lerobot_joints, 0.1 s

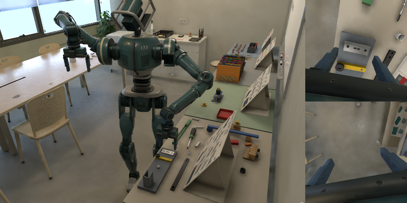R joints -20 138 37 107 -45 84 -142, 389 -253 485, 0 0 -100, 0 100 0, 110. L joints 65 45 -93 89 -108 69 -146, 464 244 72, 0 0 -100, 24 97 0, 81. Torso joints 495. Base. Camera 1547 382 925, -87 -17 -46, -18 98 -3
{"right_j1.pos": -19.6, "right_j2.pos": 137.9, "right_j3.pos": 36.5, "right_j4.pos": 106.7, "right_j5.pos": -45.2, "right_j6.pos": 84.3, "right_j7.pos": -141.8, "right_grip.pos": 100, "left_j1.pos": 65.5, "left_j2.pos": 45.2, "left_j3.pos": -93.4, "left_j4.pos": 88.7, "left_j5.pos": -108.0, "left_j6.pos": 69.2, "left_j7.pos": -146.3, "left_grip.pos": 74, "t1.pos": 494.9, "forward.pos": 0.0, "left.pos": 0.0, "turn_left.pos": 0.0}

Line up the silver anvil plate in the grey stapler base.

{"right_j1.pos": -19.6, "right_j2.pos": 137.9, "right_j3.pos": 36.5, "right_j4.pos": 106.7, "right_j5.pos": -45.2, "right_j6.pos": 84.3, "right_j7.pos": -141.7, "right_grip.pos": 100, "left_j1.pos": 65.1, "left_j2.pos": 45.2, "left_j3.pos": -93.7, "left_j4.pos": 88.7, "left_j5.pos": -108.3, "left_j6.pos": 68.9, "left_j7.pos": -146.5, "left_grip.pos": 82, "t1.pos": 494.9, "forward.pos": 0.0, "left.pos": -0.2, "turn_left.pos": 0.0}
